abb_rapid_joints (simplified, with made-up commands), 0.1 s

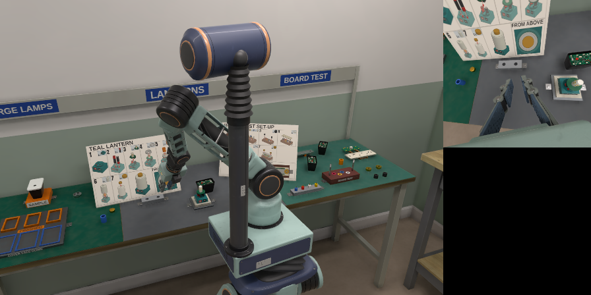R joints -88 41 -61 135 -54 -19 -89, 468 219 132, 58 10 -81, 17 -99 0, 23. Torso joints 377. Base. Camera -798 480 907, 84 -35 -42, -39 -92 -2
MoveAbsJ [-87.8,40.6,-61.0,135.0,-54.1,-19.0,-88.7], v10, fine, tool0;
g_MoveTo 23.4;
Set_torso [376.6];
Set_base [0.0,0.0,0.0];

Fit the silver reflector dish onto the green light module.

MoveAbsJ [-87.8,40.6,-61.0,135.0,-54.1,-18.9,-88.6], v200, fine, tool0;
Set_base [0.0,32.9,0.1];
